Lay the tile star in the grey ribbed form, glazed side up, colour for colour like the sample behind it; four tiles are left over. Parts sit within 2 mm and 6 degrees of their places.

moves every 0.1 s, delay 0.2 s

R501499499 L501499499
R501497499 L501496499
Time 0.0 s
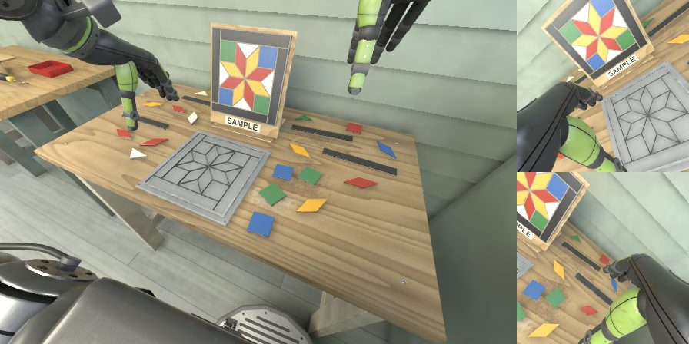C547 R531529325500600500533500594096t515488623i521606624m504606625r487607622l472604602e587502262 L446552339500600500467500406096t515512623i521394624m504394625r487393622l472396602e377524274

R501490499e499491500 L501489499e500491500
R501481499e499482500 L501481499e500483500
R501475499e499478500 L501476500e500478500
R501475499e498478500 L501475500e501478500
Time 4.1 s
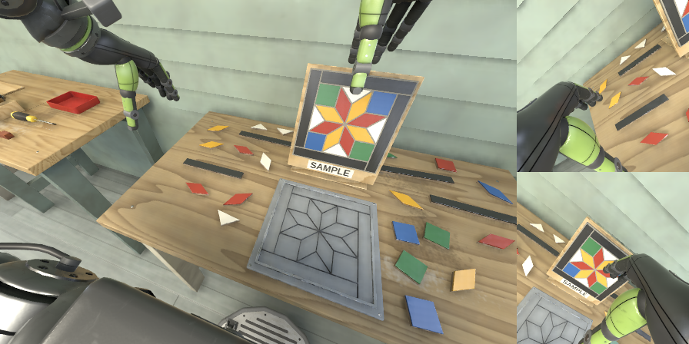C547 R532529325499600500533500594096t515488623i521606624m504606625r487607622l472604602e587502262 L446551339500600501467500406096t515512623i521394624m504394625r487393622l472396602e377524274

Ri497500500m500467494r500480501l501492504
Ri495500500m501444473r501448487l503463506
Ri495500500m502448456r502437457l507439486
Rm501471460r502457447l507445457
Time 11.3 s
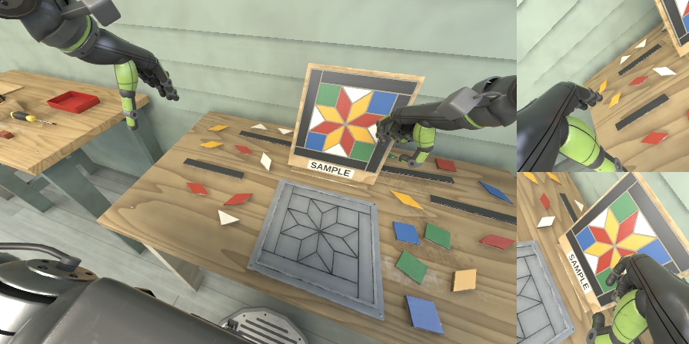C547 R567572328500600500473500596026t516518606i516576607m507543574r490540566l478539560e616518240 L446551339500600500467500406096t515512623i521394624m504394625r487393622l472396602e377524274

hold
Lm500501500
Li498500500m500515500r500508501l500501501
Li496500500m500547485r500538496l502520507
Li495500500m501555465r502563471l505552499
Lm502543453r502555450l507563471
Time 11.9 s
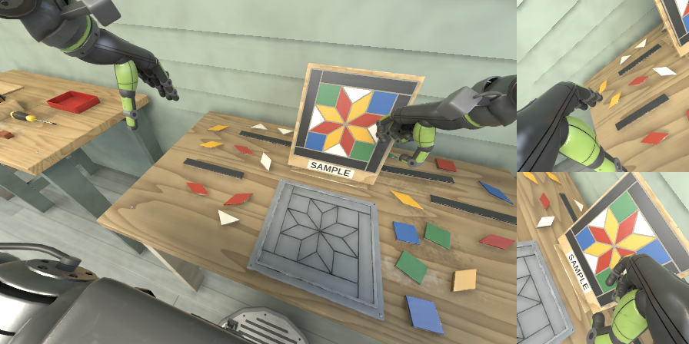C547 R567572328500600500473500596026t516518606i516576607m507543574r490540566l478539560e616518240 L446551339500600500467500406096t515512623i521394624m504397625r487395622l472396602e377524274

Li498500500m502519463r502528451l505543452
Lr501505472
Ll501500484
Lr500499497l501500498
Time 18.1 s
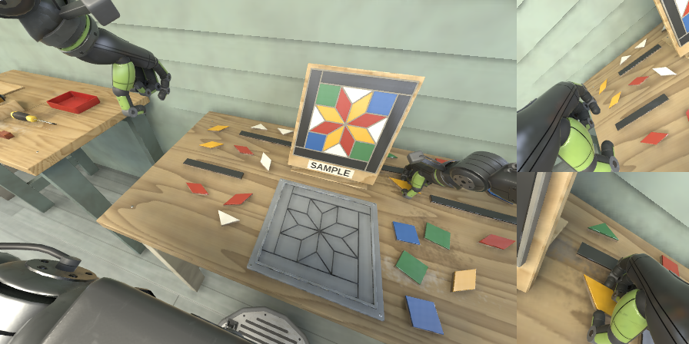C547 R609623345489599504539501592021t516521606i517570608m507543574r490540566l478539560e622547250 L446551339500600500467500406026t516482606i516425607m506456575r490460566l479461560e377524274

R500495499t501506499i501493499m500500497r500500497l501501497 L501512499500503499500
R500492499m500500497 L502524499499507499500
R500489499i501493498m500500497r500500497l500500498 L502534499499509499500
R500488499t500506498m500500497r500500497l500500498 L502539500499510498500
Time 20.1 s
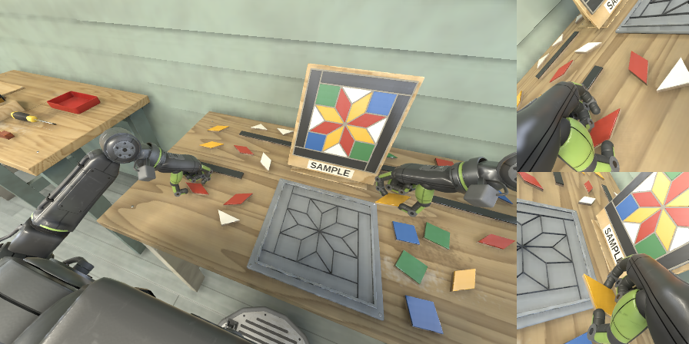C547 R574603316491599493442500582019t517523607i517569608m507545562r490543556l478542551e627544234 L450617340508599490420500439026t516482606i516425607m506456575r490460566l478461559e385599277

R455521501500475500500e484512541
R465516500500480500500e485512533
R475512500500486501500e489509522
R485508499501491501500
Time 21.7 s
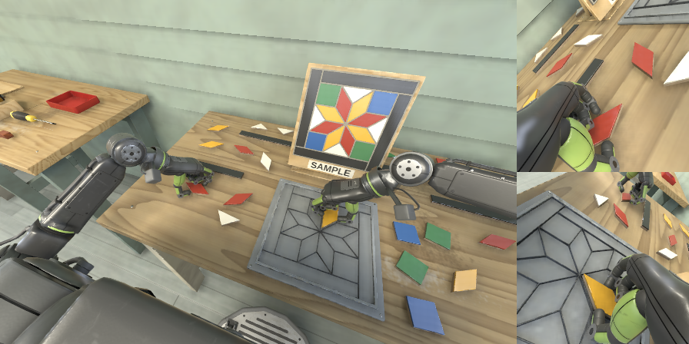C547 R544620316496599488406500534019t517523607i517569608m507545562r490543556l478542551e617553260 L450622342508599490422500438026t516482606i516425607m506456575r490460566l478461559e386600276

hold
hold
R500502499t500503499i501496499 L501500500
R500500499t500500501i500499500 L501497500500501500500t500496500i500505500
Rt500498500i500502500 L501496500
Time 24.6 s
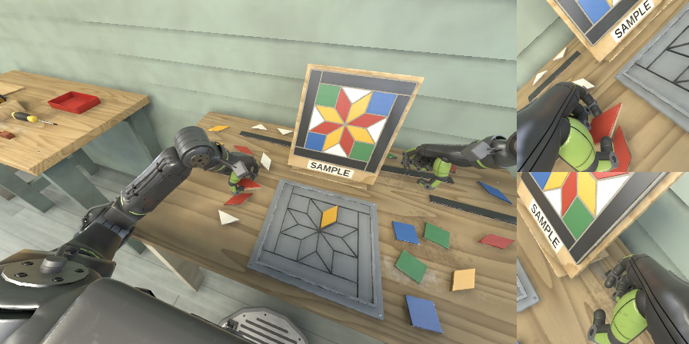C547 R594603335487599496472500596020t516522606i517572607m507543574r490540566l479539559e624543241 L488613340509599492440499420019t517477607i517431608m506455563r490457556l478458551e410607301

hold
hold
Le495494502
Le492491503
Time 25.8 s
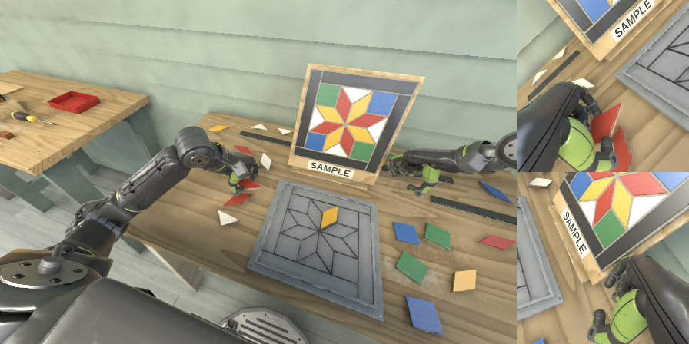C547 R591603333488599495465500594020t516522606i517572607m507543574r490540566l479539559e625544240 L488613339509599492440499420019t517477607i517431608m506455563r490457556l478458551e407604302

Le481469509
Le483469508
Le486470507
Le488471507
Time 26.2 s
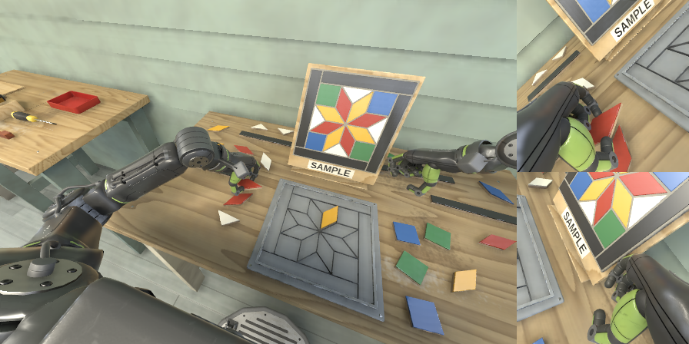C547 R591603333488599495465500594020t516522606i517572607m507543574r490540566l479539559e625544240 L488613339509599492440499420019t517477607i517431608m506455563r490457556l478458551e401595305

Le490471506
Le492473505
Le495475505
Le495477504
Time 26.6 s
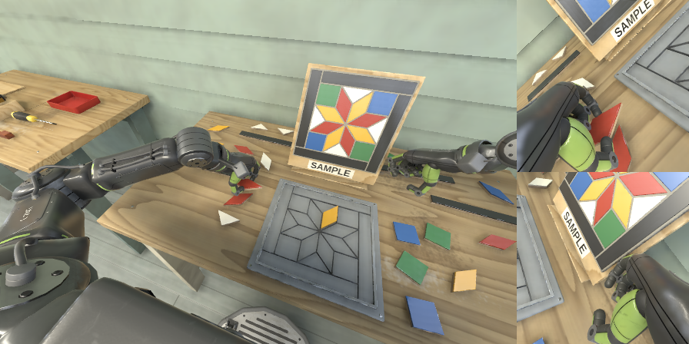C547 R591603333488599495465500594020t516522606i517572607m507543574r490540566l479539559e625544240 L488613339509599492440499420019t517477607i517431608m506455563r490457556l478458551e396582308

L499499500e497477504
Le498476504
Le499480503
L499498499500500501500e500483503
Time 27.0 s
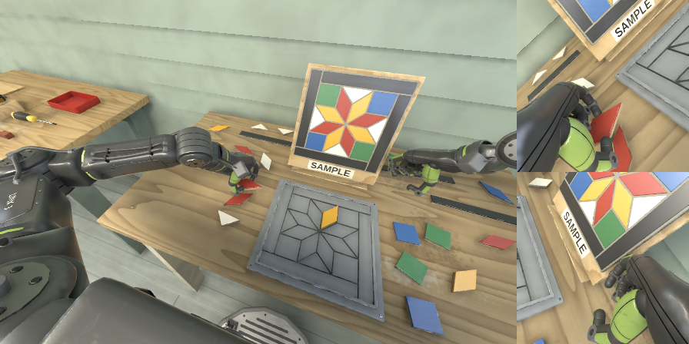C547 R591603333488599495465500594020t516522606i517572607m507543574r490540566l479539559e625543240 L488613339510599492440499420019t517477607i517431608m506455563r490457556l478458551e394571310

Le500491502
hold
hold
R508502505500504500500 L510499493501500499500
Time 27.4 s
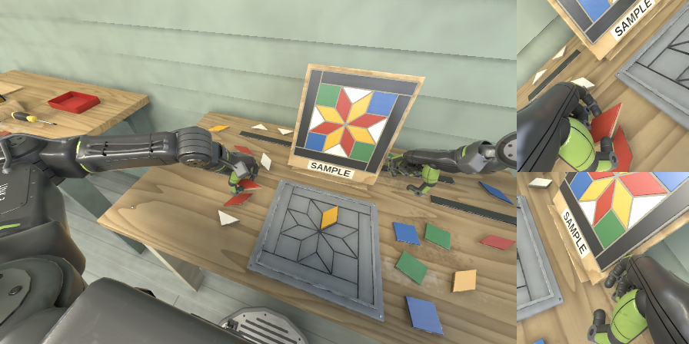C547 R591603333488599495465500594020t516522606i517572607m507543574r490540566l479539559e625544240 L488613339509599491440498420019t517477607i517431608m506455563r490457556l478458551e393564311

R518506512500510500500 L523498486502500499500
R529512519500515500500 L535498478502499499500
R536515524501519499500 L543498472501497500500e543509529
R541516528501522499500 L545499463500493500500e557509531
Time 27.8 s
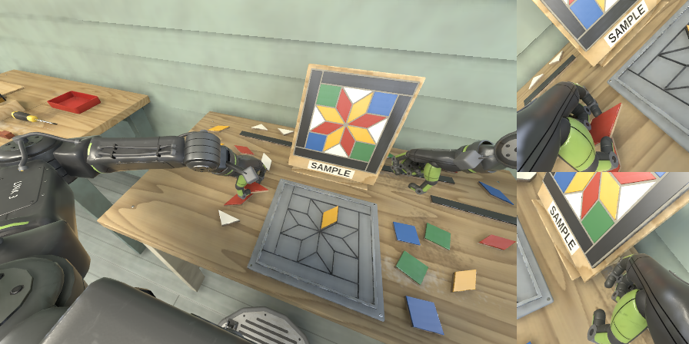C547 R596605337487599496474500597020t516522606i517572607m507543574r490540566l479539559e625544241 L495613336510599493440500420019t517477607i517431608m506455563r490457556l478458551e397566314

R543515529500524500500 L543499456500488500500
R539514526500522500500 L535501456501486500500
R532512522501518499500e489503522 L527503461501486500500
R523510517501513498500 L520504470500489500500
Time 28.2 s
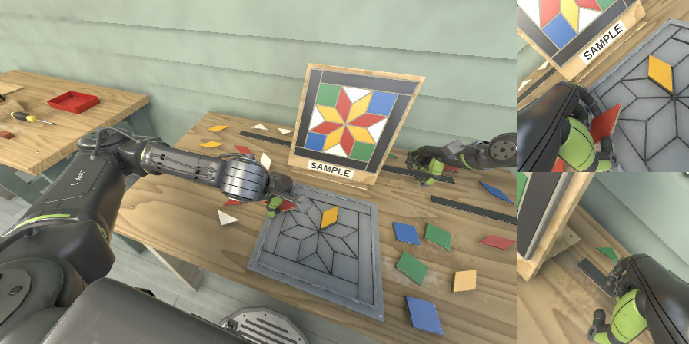C547 R613613349487599500507501600020t516522606i517572607m507543574r490540566l479539559e622546249 L514613319511599494451500413019t517477607i517431608m506455563r490457556l478458551e421570326

R516507512501510499500 L514503478500492499500
R509505507500506499500 L507502486500495500500
R505502504500503499500 L503500492500497500500
L501500497
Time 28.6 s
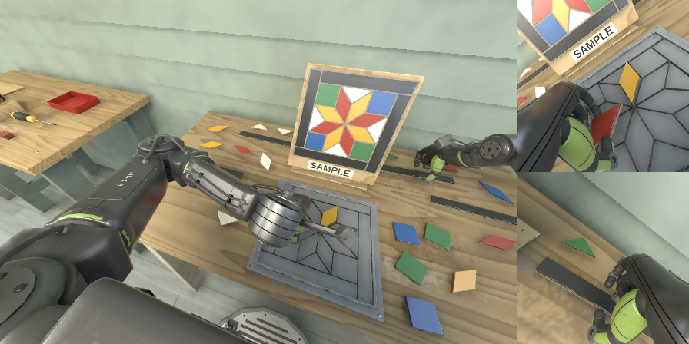C547 R623618356488599503525500597020t516522606i517572607m507543574r490540566l479539559e617548257 L522615307512599496464501407019t517477607i517431608m506455563r490457556l478458551e444577329

hold
hold
hold
hold
hold
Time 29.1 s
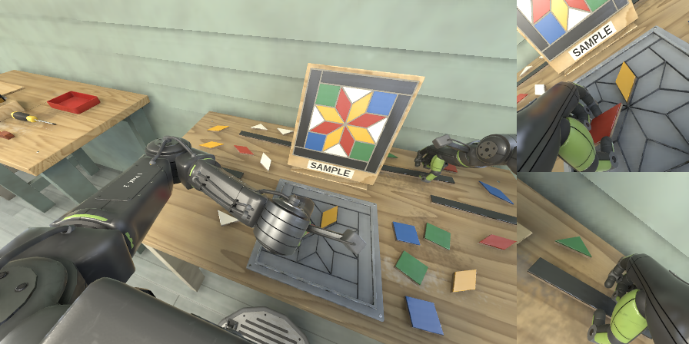C547 R624618357489599503527500596020t516522606i517572607m507543574r490540566l479539559e617549258 L523616306512599497466501406019t517477607i517431608m506455563r490457556l478458551e448578329

R497498499 L498498500
hold
L498499500
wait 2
R498503501500501500500 L500503499
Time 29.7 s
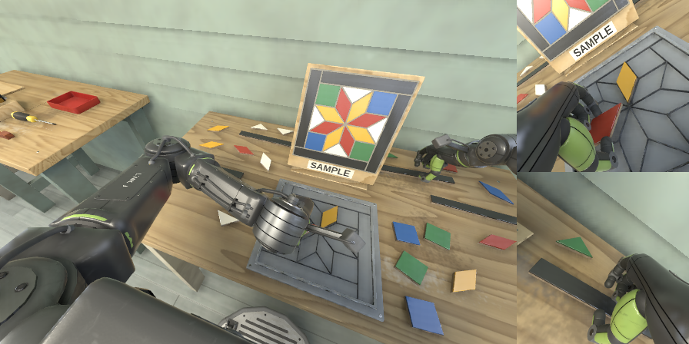C547 R624618357489599503527500596020t516522606i517572607m507543574r490540566l479539559e617549258 L523615307512599497466501406019t517477607i517431608m506455563r490457556l478458551e447578329

R498507502 L501507499500501500500
R498510501500501500500 L501509500
R499510500 L500508500
R499509499 L499506499
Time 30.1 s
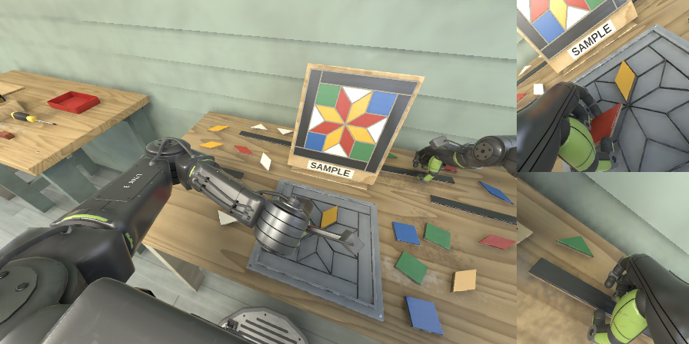C547 R623620357488599503528500596020t516522606i517572607m507543574r490540566l479539559e616550259 L523617307512599497466501406019t517477607i517431608m506455563r490457556l478458551e447579329

R499505499 L499504499
R499503499
hold
hold
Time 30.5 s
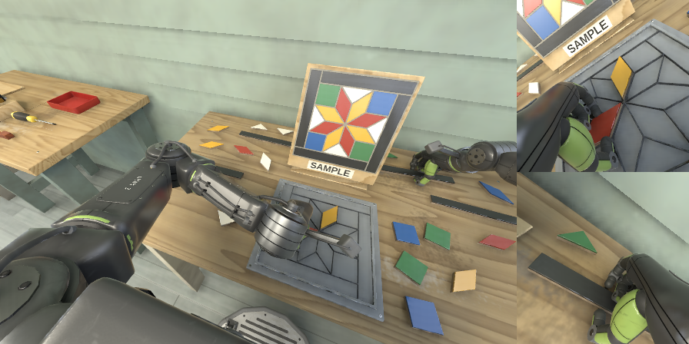C547 R624623358488599504528500596020t516523606i517572607m507543574r490540566l479539559e616552260 L523620307512599496465501406018t517477606i517431608m506455563r490457556l478458551e447580328

R499499499 Lt500497499i500504499
R500495498t501504501i501495500 Lt500500501i500501500
Lt500502500i500498500
R499496499t501504500 L499500500500500500500t500503500i500497500
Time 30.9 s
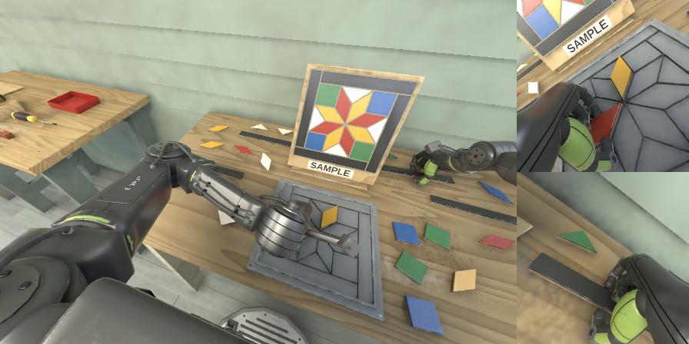C547 R624623358488599503528500596020t516523606i517571607m507543574r490540566l479539559e616552260 L523620307512599496465501406019t517477606i517430608m506455563r490457556l478458551e447580328

Rt500503500i500496501
Ri500495501
Rt500499500i499500500
Rt500500499i500498498m500500499 Lt499502501
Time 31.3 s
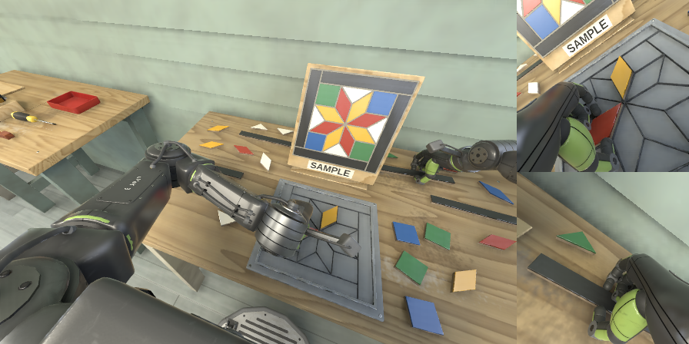C547 R624623357488599503528500596013t517527607i518566608m507543574r490540566l479539559e616551259 L523620307511599496465500406022t517479606i517428608m506455563r490457556l478458551e447580328

Rt500503498i501497497m500500497r500500497l500500498
Rt500505498i501495497
Rm500500497r500500497l501500497
Rt501506498i501493498m500500497r500500497 L498499499
R498495499m500500497r500500497l501501498 L498493499t500502501e501494502
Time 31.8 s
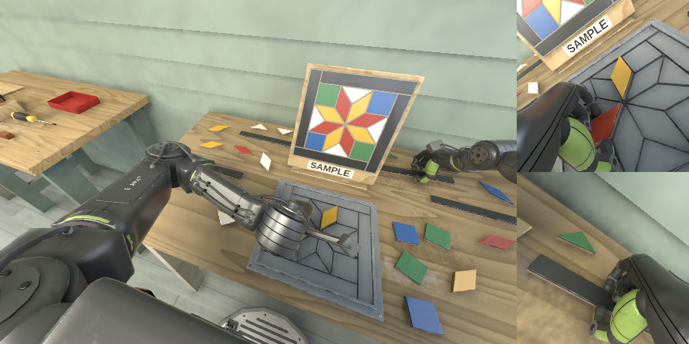C547 R624623357488599503528500596012t517527606i518565607m507543571r490540563l479539558e616551259 L523620307511599496465500406023t516479606i517427608m506455563r490457556l478458551e447580328

R498491499m500500497r500500497l500500498 L498487501t500501500i500501499m500501511r500503510l501503509e501490503
R499486500m500500497r500500497l500500498 L493486509500498500500t500498499i500503499m500501510r500503509l501503508
R498484498 L485489518500495500500t501497500i500501500m500500509r500502508l501502507
R495483490m500500497r500501497l500501498e504486491 L476488530500492500500t500498500i500502500m500500503
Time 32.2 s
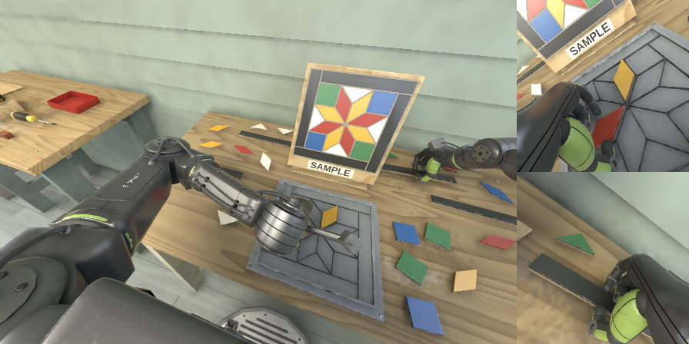C547 R624620357488599503528500596012t518528607i518565608m507543568r490540560l479540555e616550259 L523617307512599496465500406023t516481607i517428607m506457568r490459561l479460555e447578329

R491484480500499500500e509484481 L470488538500490500500t500498500i500499500l500500501
R487484467e516489467 L465492544500488499500t500499500i500499500r500500501
R483484456500498500500t499505497m500501498r500501499l500501498 L461496548500488500500
R480482450 L457499547500492500500
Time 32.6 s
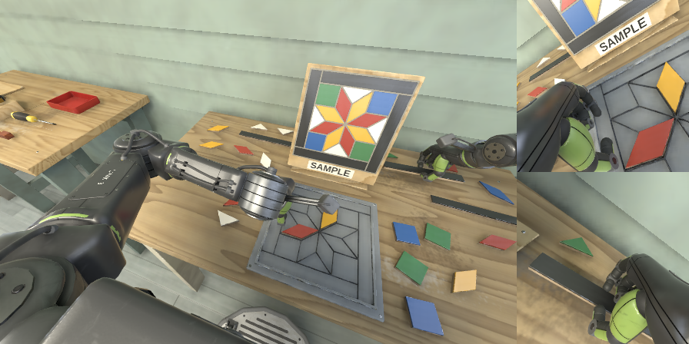C547 R622614351489599503528500596012t518528607i518565608m507543565r490541557l479540553e619545254 L512613321512599497478500403020t516478606i517429607m506457574r490460566l479461559e434574329

R474482450500498501500e514500453 L453499543
R462487461m500501499r499501499 L448500538500503500500
R450494475499500500500 L446500535500507500500e443484465
R442501491499502500500 L445500534500508500500e448483462
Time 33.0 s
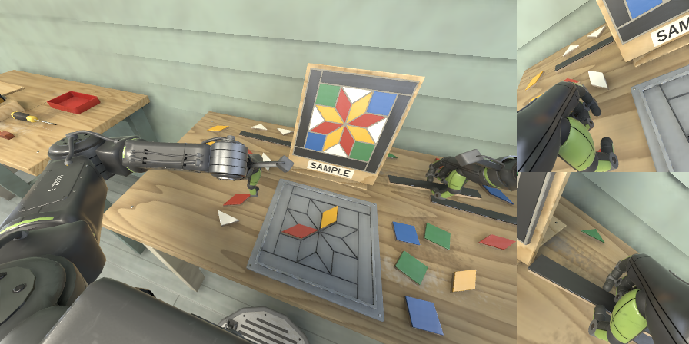C547 R612608331488599504526499597012t517528607i517565608m507544563r490541557l478541551e626543234 L493612342512599498487500401020t517478607i517428607m506457574r490460566l479461559e410570322

R439507501499502500500 L446501533500509500500e458485463
R439509505499502500500 L453507529500508500500
R440508505499502501500 L461510523501506500500
R440505505500503501500 L471509516501505500500
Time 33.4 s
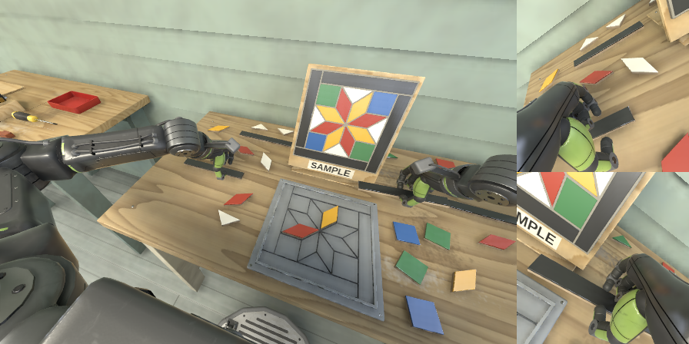C547 R588609328489599504528499596012t517528607i517565608m507545562r490542556l478541551e626541236 L470613356512599496474500403020t517478607i517428607m506457574r490460566l479461559e389564307

R441503504500503501500e477497545 L479506511501504500500
R448505503500502501500e476498541 L487504507500502500500
R457507503500502500500e478502535 L493501503500501500500
R468508502e480504528 L498499501
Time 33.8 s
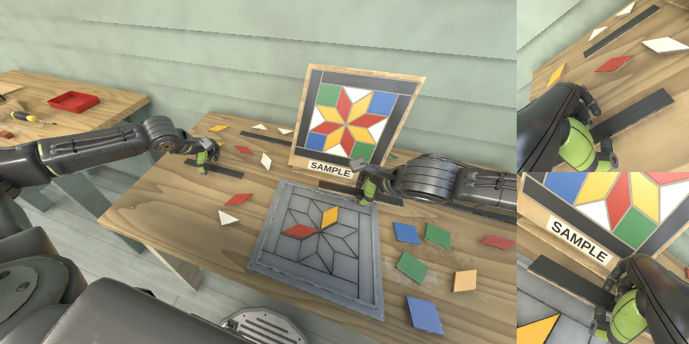C547 R562612330489599504532500595012t517528607i517565608m507545562r490542556l478541551e618541255 L458617363512599496468500405020t517478607i517428607m506457574r490460566l479461559e383562299

R478506501
R487503500500501501500
R493500500
R497499499
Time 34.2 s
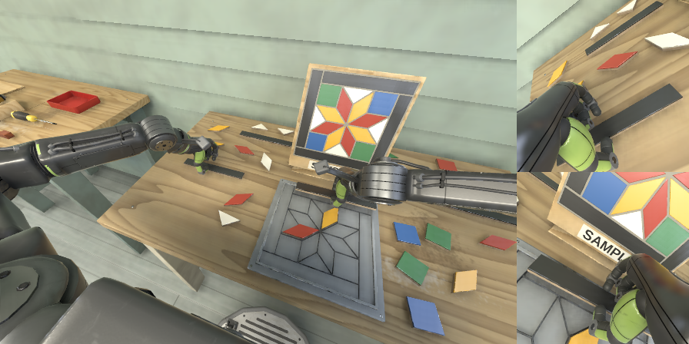C547 R549616331489599504533500594012t517528607i517565608m507545562r490542556l478541551e610542267 L457618364512599496467500406020t517478607i517428607m506457574r490460566l479461559e382562298

hold
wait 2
R501499499
R503500499 L502498498
hold
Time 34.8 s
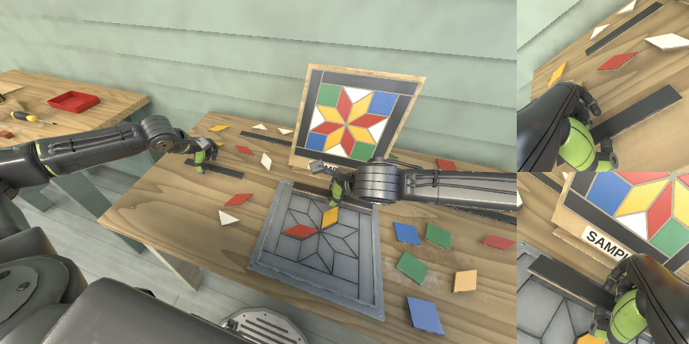C547 R548616331488599504534500594012t517528607i517565608m507545562r490542556l478541551e609542269 L457618364512599496467500406020t517478607i517428607m506457574r490460566l479461559e382562298

L502498498
hold
hold
R501501497 L502501499
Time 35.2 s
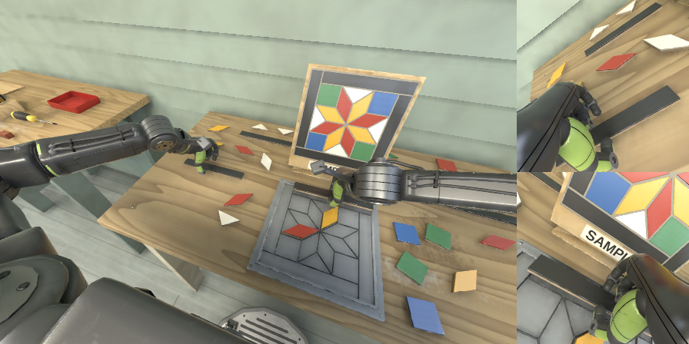C547 R548616331488599504534500594012t517528607i517565608m507545562r490542556l478541551e609543269 L457617364512599496467500406020t517478607i517428607m506457574r490460566l479461559e382562298

R502504497 L505504500500499500500
R502507497500499500500 L506505500
R502507499 L505504500500499500500
R501506499 L503507499
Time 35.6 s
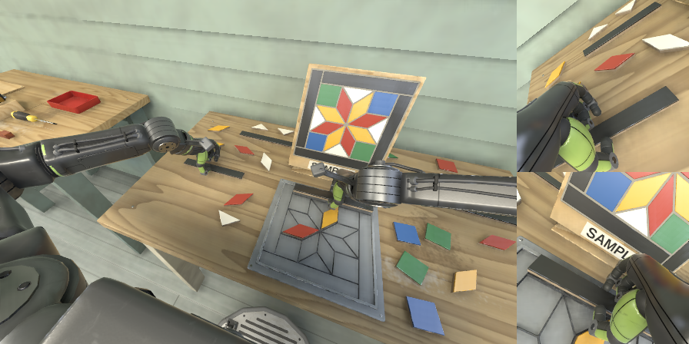C547 R549618331488599504534500594012t517528607i517565608m507545562r490542556l478541551e609543268 L459619364512599496468500405020t517478607i517428607m506457574r490460566l479461559e383562299

R500504499 L501510498
L501508498
R500501498 L501505499
hold
